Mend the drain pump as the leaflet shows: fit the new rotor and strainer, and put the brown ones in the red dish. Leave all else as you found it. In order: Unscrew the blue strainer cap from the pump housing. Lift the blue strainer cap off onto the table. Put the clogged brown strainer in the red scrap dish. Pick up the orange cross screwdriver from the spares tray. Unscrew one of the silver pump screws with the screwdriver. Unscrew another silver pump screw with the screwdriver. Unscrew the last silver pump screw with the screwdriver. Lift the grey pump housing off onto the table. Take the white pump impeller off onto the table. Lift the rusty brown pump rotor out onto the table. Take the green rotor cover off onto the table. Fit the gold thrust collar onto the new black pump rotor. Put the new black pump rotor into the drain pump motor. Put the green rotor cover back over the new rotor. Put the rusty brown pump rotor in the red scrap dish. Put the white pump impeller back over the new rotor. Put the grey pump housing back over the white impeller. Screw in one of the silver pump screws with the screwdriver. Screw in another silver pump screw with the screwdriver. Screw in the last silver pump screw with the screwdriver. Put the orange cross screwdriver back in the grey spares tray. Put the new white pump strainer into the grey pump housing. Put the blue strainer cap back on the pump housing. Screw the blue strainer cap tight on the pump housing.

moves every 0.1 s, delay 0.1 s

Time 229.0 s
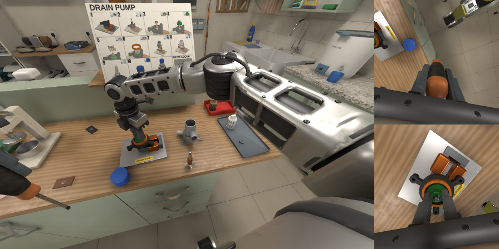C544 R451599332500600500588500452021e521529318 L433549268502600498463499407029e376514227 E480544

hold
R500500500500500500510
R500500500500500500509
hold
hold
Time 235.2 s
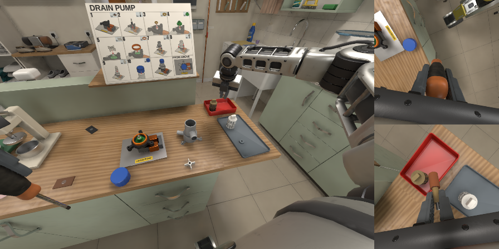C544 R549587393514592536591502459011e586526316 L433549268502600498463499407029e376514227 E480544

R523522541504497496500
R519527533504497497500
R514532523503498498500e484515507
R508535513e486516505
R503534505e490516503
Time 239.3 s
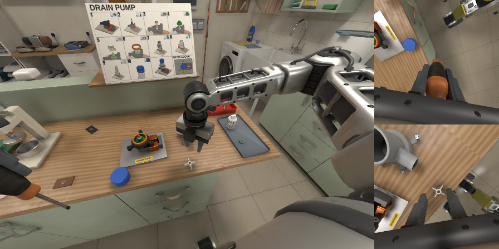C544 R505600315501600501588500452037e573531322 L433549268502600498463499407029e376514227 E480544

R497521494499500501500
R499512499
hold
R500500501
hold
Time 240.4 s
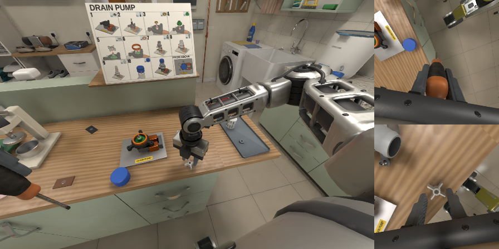C544 R503613312500600500587500452037e572537322 L433549268502600498463499407029e376514227 E480544

R500513500e497505500
R500512500e497504500
R500507500e498502500
hold
R500500500
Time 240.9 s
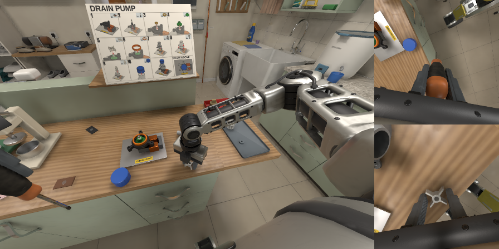C544 R503618312500600500588500452037e571539322 L433550268502600498463499407029e376514227 E480544

R500500500500500500463
hold
hold
hold
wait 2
R500488500
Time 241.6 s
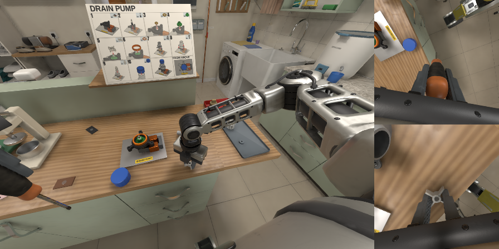C544 R503618312500600500588500452023e571539322 L433550268502600498463499407029e376514227 E480544

R500474500
R498461501
R493453503
R480455507e485476504 Le500501500
R467464512e469478506
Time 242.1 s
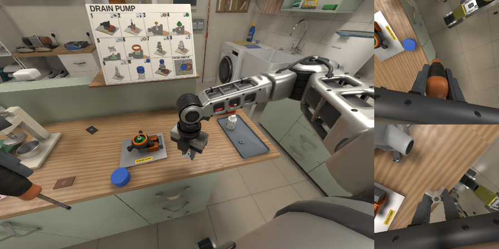C544 R499597314500600500587500452023e569529323 L433550268502600498463499407029e376514227 E480544

R457476516e461488507
R453485518e456495505 Le499500500
R451490519
R450491519
R451492518
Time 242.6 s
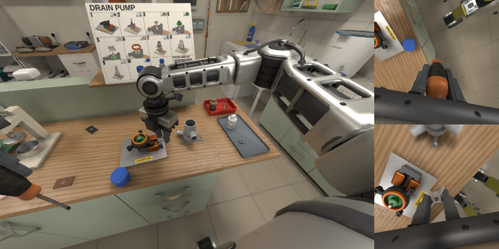C544 R473587323501600499587499452023e545525324 L433549268502600498463499407029e376515227 E480544

R455498517
R461505516
R468511513
R476513510
R483511508
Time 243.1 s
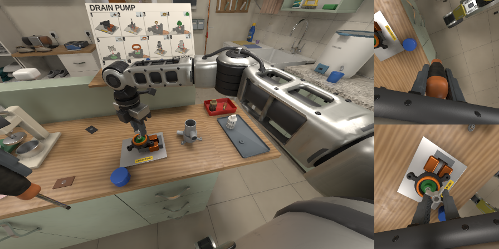C544 R453590331500600499587499452023e524529320 L433549268502600498463499407029e376515227 E480544

R491507504
hold
hold
hold
hold
R500502501
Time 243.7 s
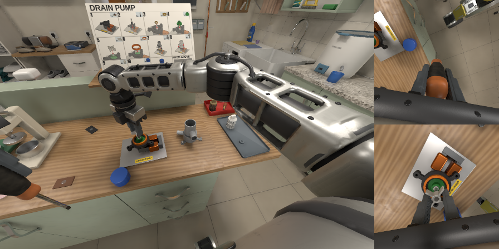C544 R451592332500600500588500452023e522530319 L433549268502600498463499407029e376515227 E480544

R500504501
R500505501
R500505500
R500505500
R500504500
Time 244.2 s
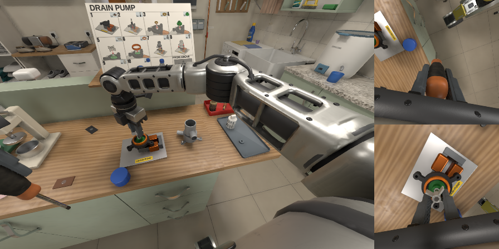C544 R451594332500600500587500452023e522531318 L433549268502600498463499407029e376515227 E480544

R500504500
R500504500
R500504500
R500505500
R500505500
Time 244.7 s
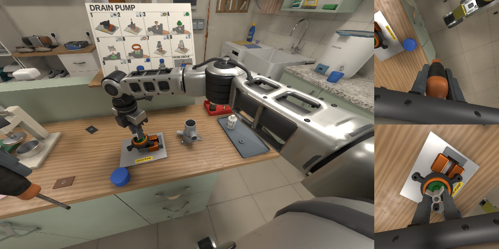C544 R451596332500600500588500452023e521533318 L433549268502600498463499407029e376515227 E480544

R500505500e498499500
hold
hold
hold
hold
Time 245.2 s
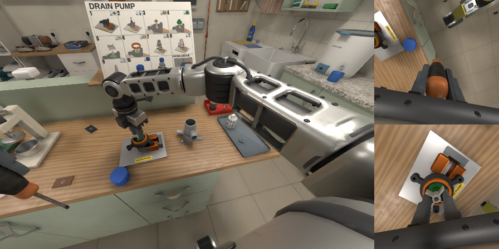C544 R451597332500600500588500452023e521531318 L433548268502600498463499407029e376514227 E480544

R500500500500500500515
hold
hold
hold
R500499500
R500491500
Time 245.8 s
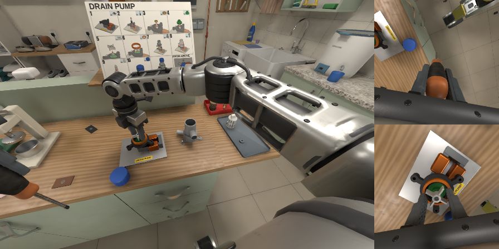C544 R451596332500600500588500452038e521531318 L433548268502600498463499407029e376514227 E480544

R501480501
R504473502500499500500
R510471503500497500508
R523479506500488500500
R535488511500480500507
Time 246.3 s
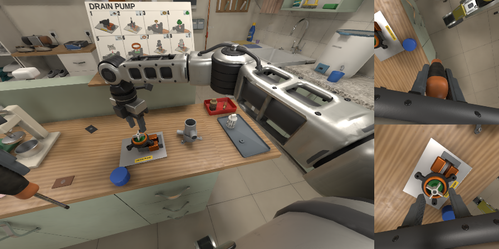C544 R458584334500600500593500463052e527525321 L433548268502600498463499407029e376514227 E480544

R543495514500476500500e542495511
R546497514500475500507e545494508
R546498514500475500500
R546499514499475499507
R546499514500475499500
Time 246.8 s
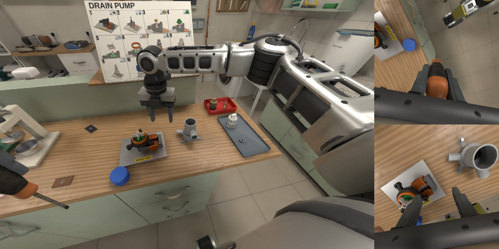C544 R481582341500600500600500505066e551523324 L433548268502600498463499407029e376514227 E480544

R546502514500477500500
R542507513500485500500
R537512511e530502495
R527513508
R517509505
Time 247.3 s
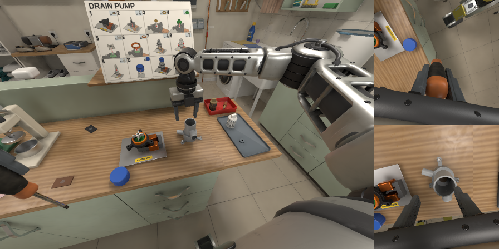C544 R502586348499600501596501528066e570526322 L433548268502600498463499407029e376514227 E480544

R508505502
R502501501
hold
hold
R500509500
R500518500
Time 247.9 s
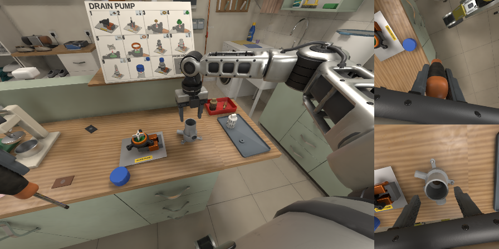C544 R504589348500600500596500527066e571527322 L433548268502600498463499407029e376514227 E480544

R500524500
R500524501
R500519501
R500513500
R500507499
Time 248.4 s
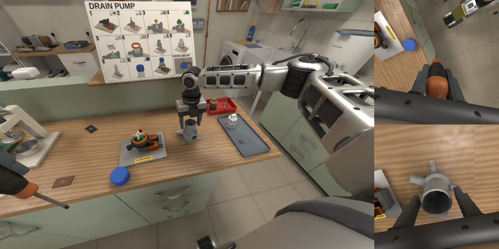C544 R504600348500600500596500527066e570532322 L433548268502600498463499407029e376514227 E480544

hold
hold
R500500500499499500460
R500500500499500500460
R500500500500500500460
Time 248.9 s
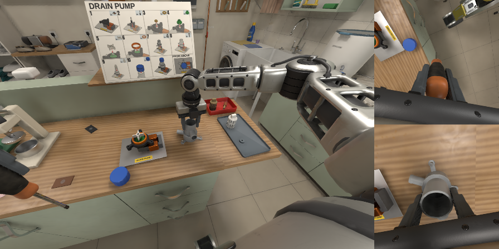C544 R504600349500600500596500528050e570533323 L433548268502600498463499407029e376514227 E480544

R500500500500500500490
R500500500500500500490
R500500500500500500490
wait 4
R500491500
R500481500
R500470500
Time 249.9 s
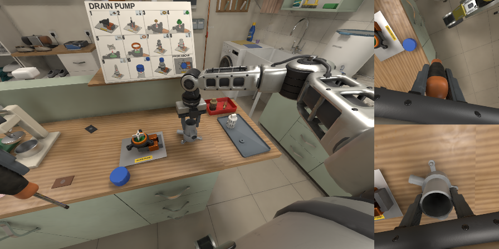C544 R504598348500600500596500528050e570531322 L433548268502600498463499407029e376514227 E480544

R500462500e502482499
R498454500e499477499
R494451498e493477500
R481456494e482479502
R468465490
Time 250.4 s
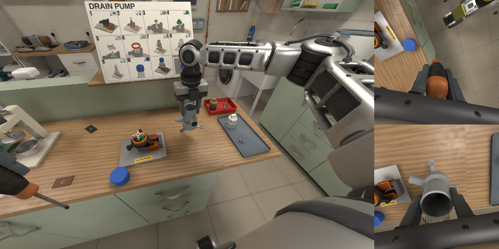C544 R502575348500600500596500527050e568520322 L433548268502600498463499407029e376514227 E480544

R457478487
R451489485
R450495484
R449496484
R449497484e452495494
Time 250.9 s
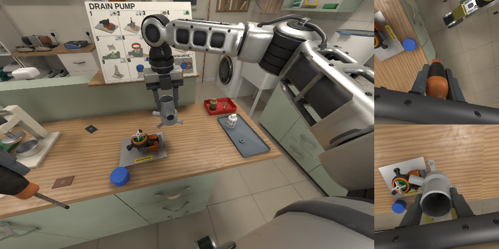C544 R477566340500600500596500528050e544517323 L433548268502600498463499407029e376514227 E480544

R450498484e453495490
R454501485
R461505488
R475515492
R489524496
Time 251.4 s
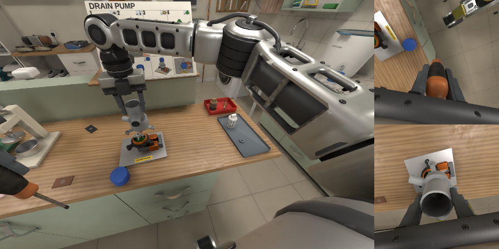C544 R453567332500600500596500528050e523518318 L433548268502600498463499407029e377514227 E480544

R497525499
R500520500500499500500
R500516500
R500513500
R500507500
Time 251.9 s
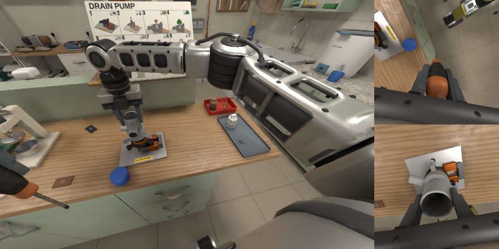C544 R451579332500600500596500528050e522523318 L433548268502600498463499407029e376514227 E480544

hold
hold
hold
R501501500
R501503500500501500500
R500504500
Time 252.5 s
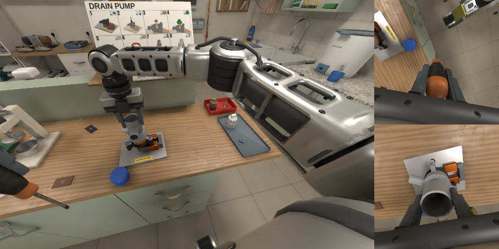C544 R451581332500600500596500528050e522524318 L433548268502600498463499407029e376514227 E480544

R500503501
R500503500
R500503500
R500504500e499499500
R500504500e499499500
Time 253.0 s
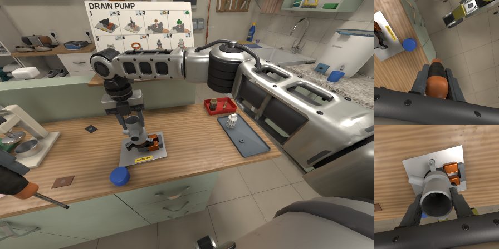C544 R451583332500600500596500527050e522525318 L433548268502600498463499407029e376514227 E480544

R500504500
R500504500
R500502500
hold
hold
R500501500500500500517
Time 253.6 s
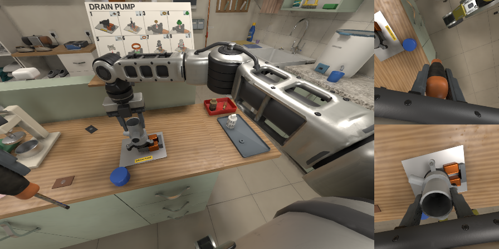C544 R451585332500600500596500527050e522526319 L433548268502600498463499407029e376514227 E480544

hold
hold
hold
R500494500
R500484500
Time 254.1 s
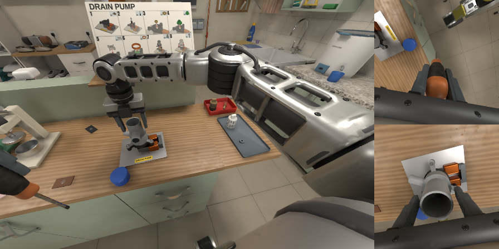C544 R451584332500600500596500527067e522525318 L433548268502600498463499407029e376514227 E480544

R502473500
R506464499
R516466497500502500500e517479503 L501500506500498500500
R531475494500505500500 L502501517500496500500
R544484492500507500500 L503502530500493500500
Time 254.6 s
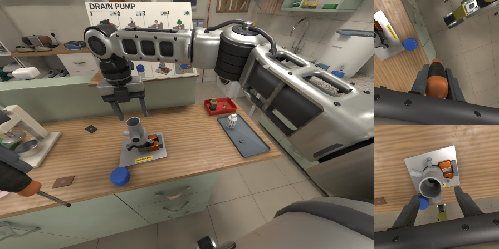C544 R459568331500600500597500524067e530516320 L433548271502600498466499406029e377514230 E480544

R549489491500507500500 L505503543501489500500
R550491491499507500500 L505504550501487500500
R550492491499507499500 L505504553501487500500
R550492490499507499500e548495498 L505504553501486500500
R550492490499507499500e549494494 L506504552501486500500
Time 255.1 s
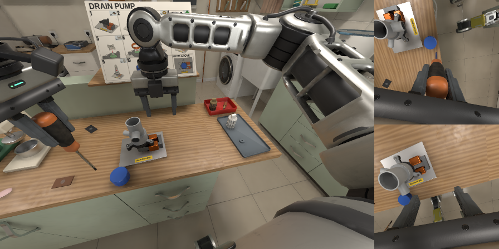C544 R488562325500600500600500510067e558513322 L436551300503600499491499400029e385513248 E480544

R550493490500508500500 L506504550501486500500
R550493490500508500500 L505504547501486501500
R548492491499507499500 L506507539501488501500
R545493491499506499500 L509512527501491500500
R537494493499505500500 L510514517501493500500
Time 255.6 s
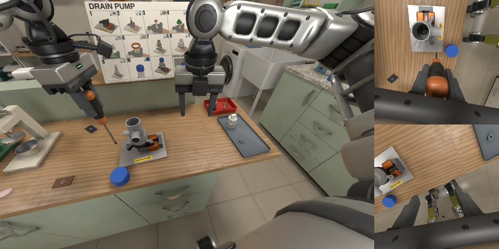C544 R512558320499600500600501498067e583514316 L439555319502600500511500401029e396513262 E480544

R527496495500504500500 L510513512500495500500
R515498497500502499500 L507510508500497500500
R506499499
hold
hold
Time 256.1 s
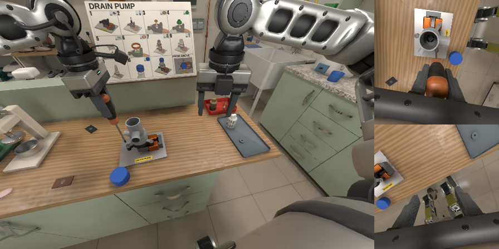C544 R520557319500600500600500494067e591515312 L442559323502600500516500401029e399514266 E480544

hold
L501503500
L501507499500499500500
L501508499
L500506500
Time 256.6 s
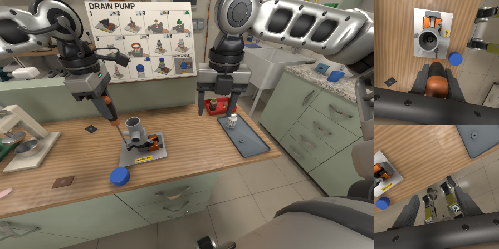C544 R520557319500600500600500494067e590515312 L443561323502600500517500401029e398515266 E480544

L500505500
L500505500500504500500
L500503500500525500500
L500503500500547500500
L500503500500557500500
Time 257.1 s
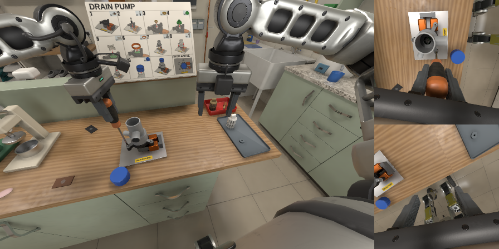C544 R519557319500600500600500494067e590515312 L443562323502600499471500404029e398517266 E480544

L500503500500560500500e501501501
L500503499500560500500
L500503500500560500500
L500503500500560500500
L499502500500560500500
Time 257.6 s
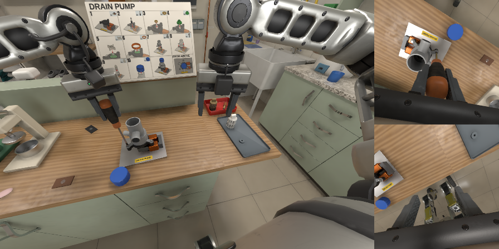C544 R519557319500600500600500494067e590515312 L443562322500600497403499474029e399518267 E480544

L499502500500559500500
L499502500500559500500
L499502500500560500500
L499502500500560500500
L499502500500559500500
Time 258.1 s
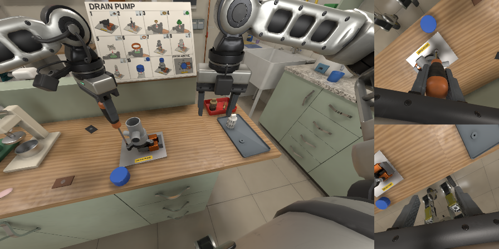C544 R519557319500600500600500494067e590515312 L442562322497600499435499576029e399520268 E480544

L499502501500559500500
L499502501500560500500
L500502501500560500500
L500502501500560500500
L500502501499559499500
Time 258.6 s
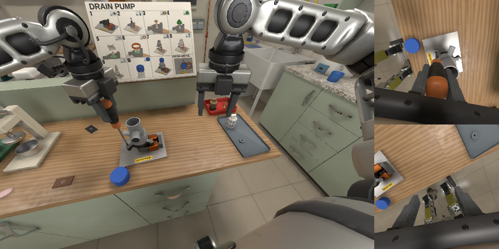C544 R519557319500600500600500494067e590515312 L442563323497600502540500592029e398522267 E480544

L500502501499559499500
L500502501500560500500
L501502501500560500500
L501501501500555500500
L501497500500535500500
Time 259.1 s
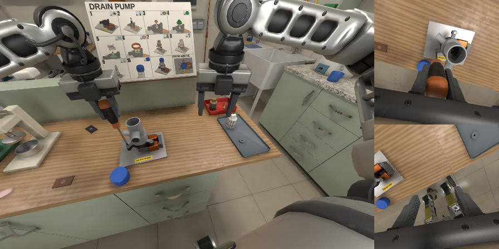C544 R520557319500600500600500494067e590515312 L442563323500600503600500507029e398524267 E480544

L500493500500509500500
L500493500500477500500e501493500
L500497500500453500500e501494500
L500501500500443499500
L500502499500441499500
